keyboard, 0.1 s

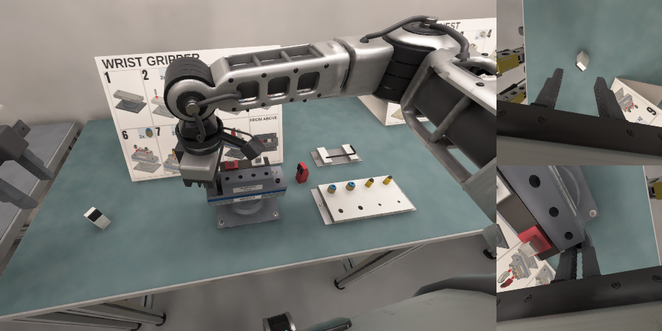R -72 342 236, 0 100 0, -9 0 -100, 9. L -351 278 189, 0 100 0, -14 0 99, 46. Base. Head -13 50. Camera 1312, 0 76 65, 100 0 0

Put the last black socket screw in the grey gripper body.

R> x9
